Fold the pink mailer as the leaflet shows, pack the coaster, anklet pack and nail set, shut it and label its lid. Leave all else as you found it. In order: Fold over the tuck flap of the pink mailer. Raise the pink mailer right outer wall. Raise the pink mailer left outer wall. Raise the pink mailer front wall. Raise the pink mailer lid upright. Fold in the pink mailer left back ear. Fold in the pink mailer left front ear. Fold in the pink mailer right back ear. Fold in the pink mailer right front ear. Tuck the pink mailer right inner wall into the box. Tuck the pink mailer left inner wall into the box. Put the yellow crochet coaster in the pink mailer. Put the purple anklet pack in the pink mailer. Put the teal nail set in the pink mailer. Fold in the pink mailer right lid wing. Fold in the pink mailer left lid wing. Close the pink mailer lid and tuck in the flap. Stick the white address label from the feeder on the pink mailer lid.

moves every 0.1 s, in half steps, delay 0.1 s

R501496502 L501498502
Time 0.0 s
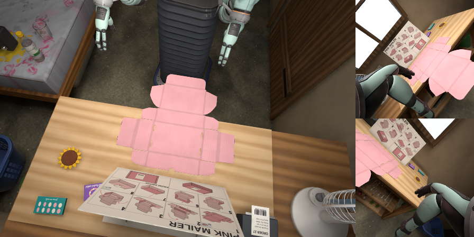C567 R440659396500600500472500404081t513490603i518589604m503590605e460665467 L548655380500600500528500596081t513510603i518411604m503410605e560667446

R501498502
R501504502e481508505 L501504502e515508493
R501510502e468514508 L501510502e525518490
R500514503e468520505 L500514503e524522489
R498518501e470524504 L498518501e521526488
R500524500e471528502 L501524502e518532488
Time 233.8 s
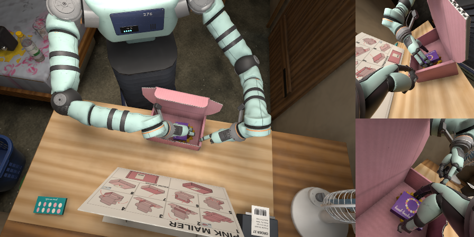C567 R511704321505596528599500484070t512498605i518580606m504581606e414658329 L542693309501599514595495531000t528434580i524408602m505466554e573667377

R497482500504500499500
R492472499507500499500
R473472501510500500500
R453474505513500497500 Li499504501
R443474505516500498500
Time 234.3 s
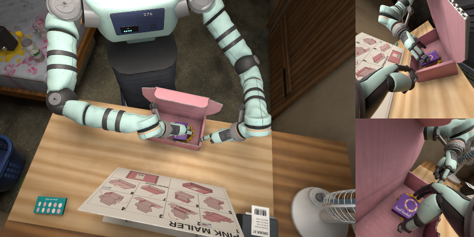C567 R505698321506594535599500484070t513498605i518580606m504581606e409656328 L542693309501599514595495531000t528434580i524408602m505466554e573667377

R440470505514500499500
R447454504
R450442501
R432448498
R411464497
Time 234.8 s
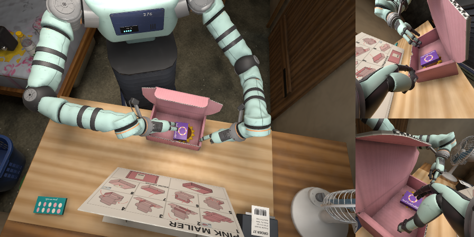C567 R491688322507591540599500484070t513498605i518581606m504581606e397651328 L542693309501599514595495531000t528434580i524408602m505466554e573667377

R392476496498500501500
R383482494497500502500
R379486483497510502500
R384490473497524502500
R390496458498540504500 Li498504502
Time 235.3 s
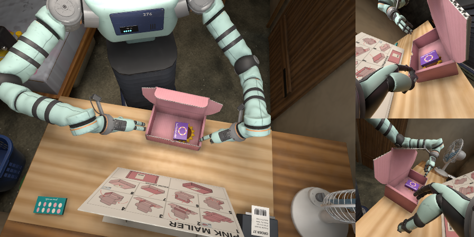C567 R461683318509593537597500477070t513498605i518581606m504581606e371645336 L542693309501599514595495531000t528434580i524408602m505466554e573667377

R398502446499552506500
R404504441498558504500
R406502439497560505500e452458549
R407502441497560505500
R409502440497560505500 Li499504501
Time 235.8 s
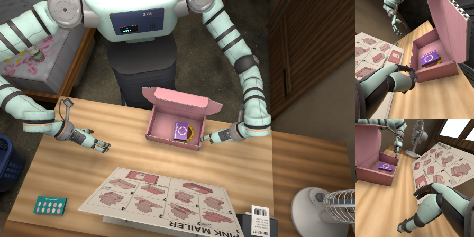C567 R431683301523594525569502428070t513498605i518581606m504581606e350633354 L542693309501599514595495531000t528434580i524408602m505466554e573667377

R409504440497560505500
R411506436497560505500 Li499503501
R419508424497554505500
R429512411495546504500
R439516401497538502500
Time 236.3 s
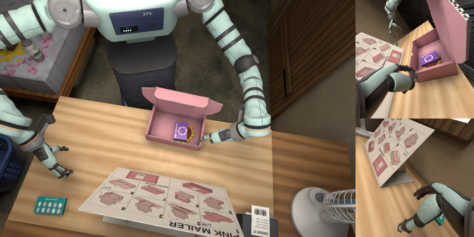C567 R408686280529595509524501403070t513498605i518581606m504581606e347631358 L542693309501599514595495531000t528434580i524408602m505466554e573667377

R446520397498532504500
R450520399497530505500 Li499503501
R454518404495528504500
R465514423497524502500
R476510447498518504500
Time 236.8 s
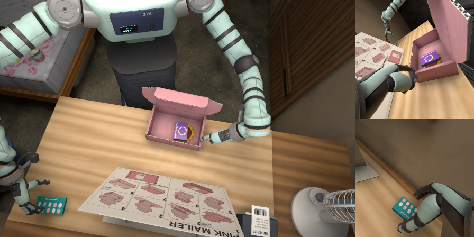C567 R395691255529596501499501400070t513498605i518581606m504581606e355638348 L542693309501599514595495531000t528434580i524408602m505466554e573667377

R489504473
hold
hold
hold
hold
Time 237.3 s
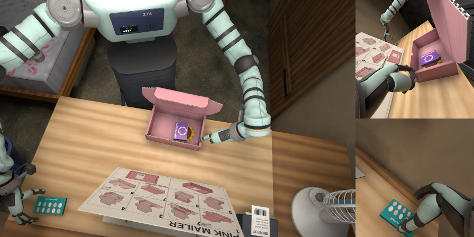C567 R392692250527596499494500400070t513498605i518581606m504581606e359641344 L542693309501599514595495531000t528434580i524408602m505466554e573667377

hold
R504496502
R506496501
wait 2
Li499503502
hold
R502510503t500497500i500503500m500503500
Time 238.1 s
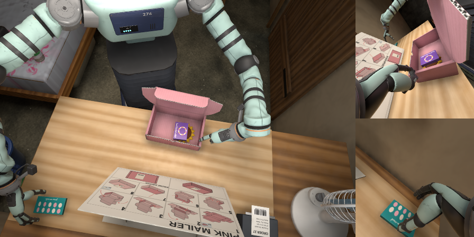C567 R393692250527596499494500400070t513498605i518581606m504581606e359641344 L542693309501599514595495531000t528434580i524407602m505466554e573667377

R505534503 Li499502501
R507550502
R504550502
R501542502
R502536503e512516493
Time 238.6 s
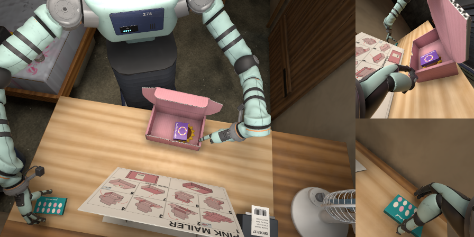C567 R394702250527596499494500400076t512495605i518584606m504583606e361646344 L542693309501599514595495531000t528434580i525407602m505466554e573667377

R501524502
R501508502
hold
R501500502500498500500
Rm499500500 Li498502500
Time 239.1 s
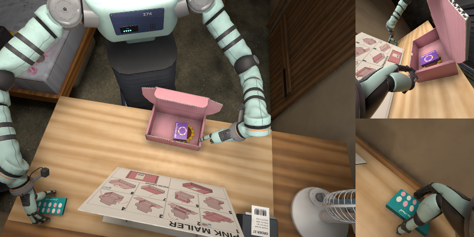C567 R394708250527596498494500400076t512495605i518584606m504584605e362648343 L542693309501599514595495531000t528434580i525407602m505466554e573667377

hold
hold
Rt500504500i500496500m500495500 Li498504501
Rt500510500i500490500m500489500
Rt500511500i500489500m500488500
Rt500510499i500490499m500488500 Li499505502
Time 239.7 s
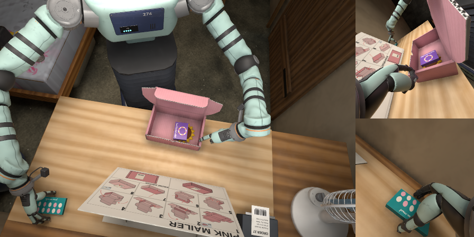C567 R394708250527596498495499400065t513501605i518577606m504580605e362648343 L542694309501599514595495531000t528434580i524408601m505466554e573667377

Rt500510499i500490499m500488500 Li499504502
Rt500510500i500494500m500488500
Rt500503500i500498500m499500500 Li499504502
Rt501509500i500494500m499501500
Rt501515499i500489500m500499500
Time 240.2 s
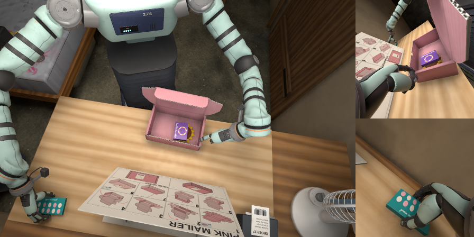C567 R394708250527596498495499400051t512507605i518571605m504572605e362648343 L542693309501599514595495531000t528434580i524408602m505466554e573667377

Rt501517498i500488499m500498500 Li499504501
Rt501518498i500487499m500495500
Rt502517498
hold
hold
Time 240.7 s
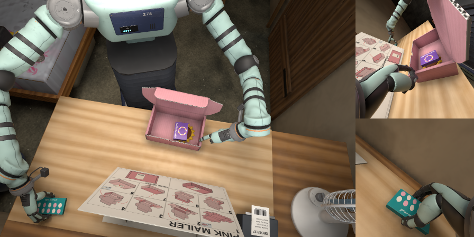C567 R394708250527596498495500400050t512509605i518571606m504572605e362648343 L542693309501599514595495531000t528434580i524408602m505466554e573667377

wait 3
Li499504502
hold
hold
R501488502
R501470502 Li499504501
R506444508500498500500
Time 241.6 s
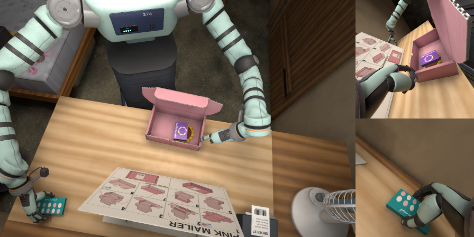C567 R394706250527596498495500400050t513509605i518571606m504572605e362648343 L542693309501599514595495531000t528434580i524408602m505466554e573667377

R513420520502494499500 Li499503501
R527422540502484499500
R546446568503468498500
R561468587503460495500
R568474594503456495500
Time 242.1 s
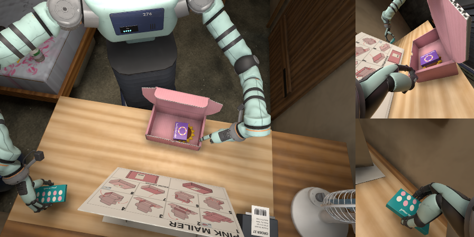C567 R402690261528596504511501401050t513509605i518571606m504572605e355639348 L542693309501599514595495531000t528434580i524408602m505466554e573667377

R568476594505456496500
R568478594506456495500
R572478594506454495500t502517498i499486498
R573480592506452495500
R580484587505448493500e510504487
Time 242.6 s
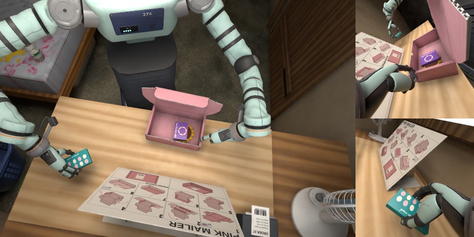C567 R422684289526594520554503416049t513509605i518570605m504571605e349634355 L542693309501599514595495531000t528434580i524408602m505466554e573667377

R586490580505444493500
R593494575506442495500
R596494572506440495500
R597496571505440493500 Li498503502
R593496569505442493500
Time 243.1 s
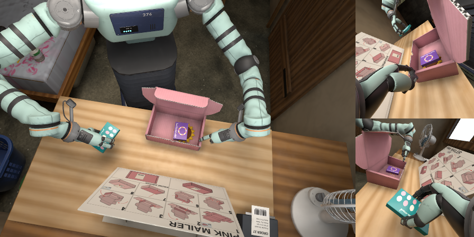C567 R444683308516593534587502451049t513509605i518570605m504571605e355639348 L542693309501599514595495531000t528434580i524408602m505466554e573667377

R583496562503450495500
R563496547505462496500
R539498530503476498500 Li498505502
R516498513
R502498503502498499500
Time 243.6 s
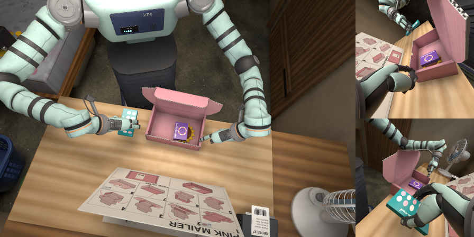C567 R460683321506591541599500486049t513509605i518570605m504571605e369646337 L542693309501599514595495531000t528434580i524407602m505466554e573667377

Li498505501
R501498502500500500500 Li498505501
R512498503
R538500506 Li499503501
R570504508497500500500
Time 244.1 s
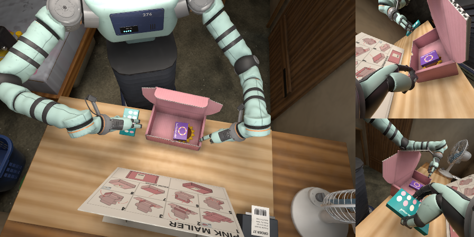C567 R462683321506591541599500486049t513509605i518570605m504571605e370647337 L542693309501599514595495531000t528434580i524408602m505466554e573667377

R598506511
R612508513
R614508514497502500500
R596518511
R561538505
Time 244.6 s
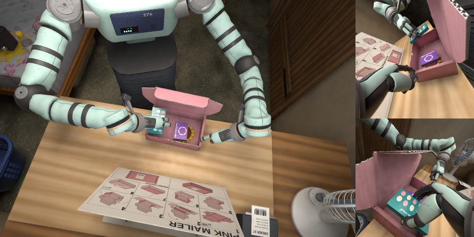C567 R492687324505591540599500486049t513509605i518570605m504571605e396651328 L542693309501599514595495531000t528434580i524407602m505466554e573667377

R538548500497500500500
R532544498
R536532497496502498500
R542518495493502498500
R543510494493500501500
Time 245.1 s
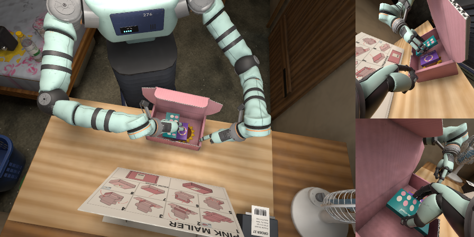C567 R502697324506592538599500486049t513509605i518570605m504571605e404657328 L542693309501599514595495531000t528434580i524407602m505466554e573667377

R540508496491500502500
R532510498488500502500
R521512501487500500500 Li498505502
R511510501487500500500
Rt500517498i499487499
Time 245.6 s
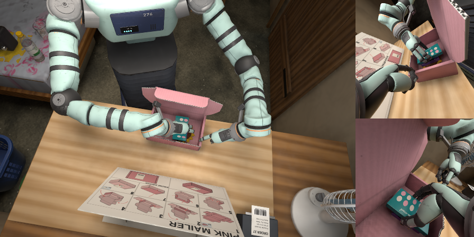C567 R511701322504596529599500486049t513509605i518570605m504571605e415657328 L542693309501599514595495531000t528434580i524407602m505466554e573668377

hold
R498498501
Li499505502
hold
hold
R496498501
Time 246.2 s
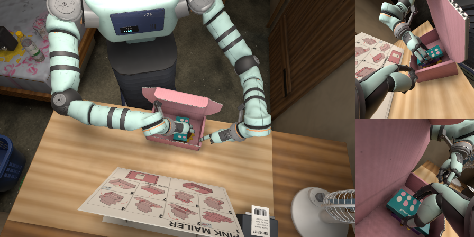C567 R511701322504596528599500486049t512509605i517570605m504571605e415657328 L542693309501599514595495531000t528434580i524407602m505466554e573667377

R494500502
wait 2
Rt501515498i500488499 Li498506502
Rt500507500i500495500m500498500
R498496501t500499500i500501500m500501500
Rt500499500
Rt500499500i500502500m500502500
Rt500499500i500502500m500502500 Li499505501
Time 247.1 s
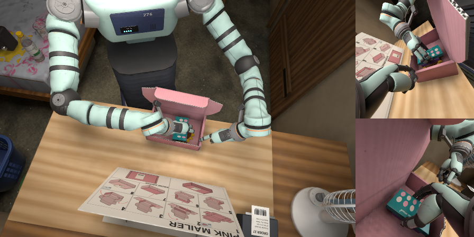C567 R510701322504596528599500486053t512507605i517572605m504573605e414658328 L542693309501599514595495531000t528434580i524408602m505466554e573668377

Rt500497500i500504500m500504500
Rt500492500i500507500m500507500
Rm500505500 Li499506502
Rt501495500 Li499505502
Ri500501500
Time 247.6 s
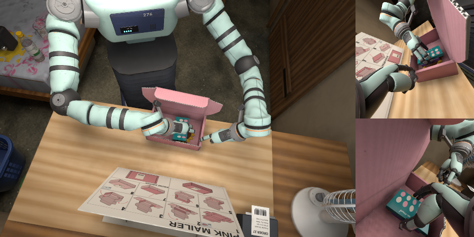C567 R510701322504596528599500486066t512500605i517579605m504579605e414658328 L542694309501599514595495531000t528434580i524408601m505466554e573668377

Li498505502
R498496501 Li498506502
hold
R500496500 Li498507503
R498490497509500498500
R495480494520500497500
R485478494523502497500 L500490503i499506502
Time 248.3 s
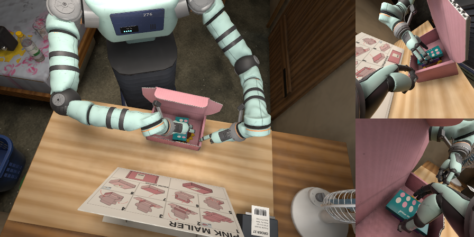C567 R510700322505595530599500486068t513499605i517580605m504579605e414657328 L542693309501599514595495531000t528434580i524408602m505466554e573667377

R473480496522500498500 L501468502
R458484502514500499500 L525458506494500499500
R445486508507500499500 L557464511488500504500i501497499
R442474508502500499500e446484500 L589474519483500511500i501495498
R447452504497500500500e449468497 L610482525481500515500i501495498
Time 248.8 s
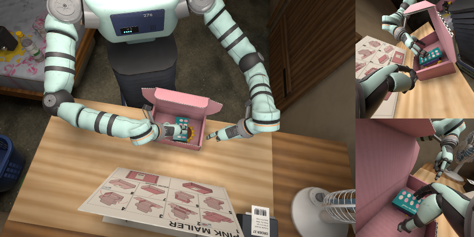C567 R500695322507589545599500486068t513499605i517580605m504579605e403656328 L551686310499600508595499531000t528434580i523412604m505466554e579664382

R439444500492502499500 L596498554481500518500e533520563
R422448498486504496500 L567516587483498521500e535544595
R402454499481508492500 L537524611489496522500i500499500e530550614
R385460497478512489500 L515528621493496523500e518550622
R377464496478512489500 L479534609493496526500e493560613
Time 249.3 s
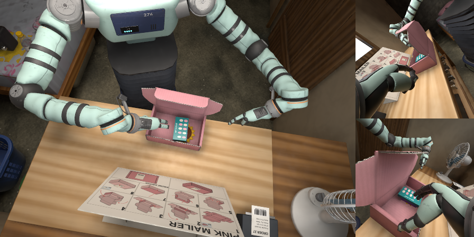C567 R482683321512593534598494482068t513499605i517580605m504579605e384649331 L570688327482598493593519532000t528434580i524408602m505466554e587671402

R377466496480510491500 L442540587491496527500
R378466495481508492500 L413542561490494529500
R378468495484508492500 L393540539491494530500
R378468495485508491500 L383538527491494527500e413580541
R378468495488508492500 L383538524490492526500e399576537
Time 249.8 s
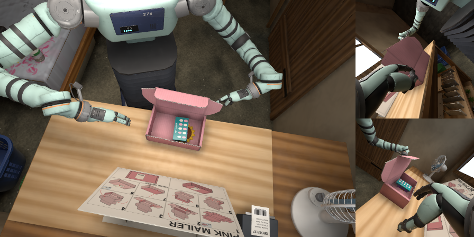C567 R446673319525596512594479474068t513499605i517580605m504579605e347636357 L550700348457588481582547534000t528434580i524408602m505466554e572695430

R395472497489506493500 L404530518493494521500e413556529
R416478498491504495500 L435518508496496514500e440534512
R429482498492504496500 L454512501497498510500
R438482496493504498500e497426548 L462510500496498508500
R456486499496502498500 L473506498
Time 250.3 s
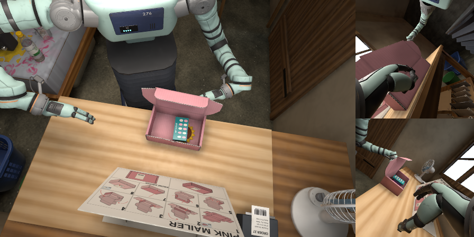C567 R423667318531595502591471471068t513499605i517580605m504579605e340621374 L529706350446580474572560535000t528434580i524408602m505466554e557704435

R468490502496502498500e493504521 L486502496
R470490504e482536525 L492500493
R470488504497502500500e482542522 L491500495
R474490503496502498500e485540520 L491498495
R476490502e490536513 L493498495
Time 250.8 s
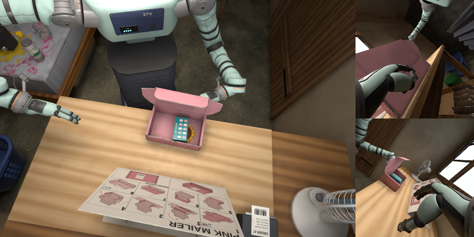C567 R413664317533594497590468471068t513499605i517580605m504579605e336624383 L524707348445579473571561534000t528434580i524408602m505466554e553706434

R474490503499502498500 L493500495
R476490502498502497500 L493500495
R473490501496502498500e492536516 L492500493
R442480500493504498500e490554529 L492500486
R409472498491506495500e491566540 L491498479
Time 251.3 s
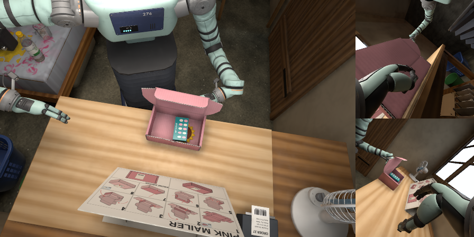C567 R406663316535594494589465470068t513499605i517580605m504579605e334632387 L522708346445579473571561534000t528434580i524408602m505466554e552707432

R412476499489506493500e496560534 L491496476
R436482500492504496500e499536521 L494498479
R467488501e501514504 L497498480
R493494501500500500500e500500500 L498498481
Re500498497 L502490499500500500500
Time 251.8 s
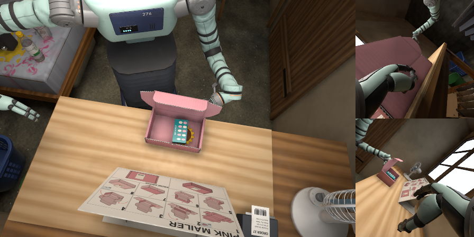C567 R387658315538591486586459469068t513499605i517580605m504579605e333645395 L520708340445579473571561534000t528434580i525408602m505466554e551707426

L505482522
L506466531
R501496504 L507456528
L505468516
L502486506
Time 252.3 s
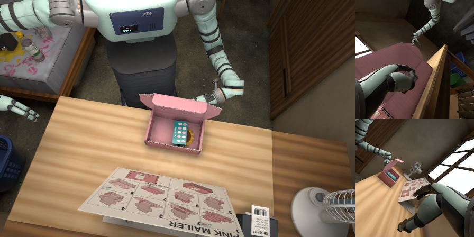C567 R387658315539591486586459469068t513499605i517580605m504579605e333645395 L521701344445579473571561534000t528434580i524408602m505466554e555705429

hold
hold
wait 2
R502496503
R502494503
R502494503
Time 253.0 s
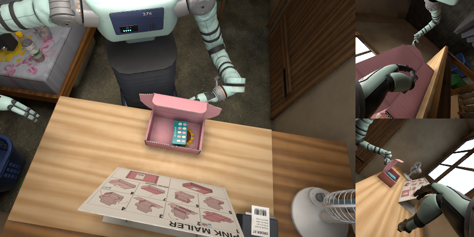C567 R387658315539591486586459469068t513499605i517580605m504579605e333645395 L521700344445579473571561534000t528434580i524408602m505466554e555705429

R502496503
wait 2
Rt502501500i500501500
Rt522514501i501511497m500506500
Rt543536492i503523491m500521498
Rt546558476i504531484m500534492
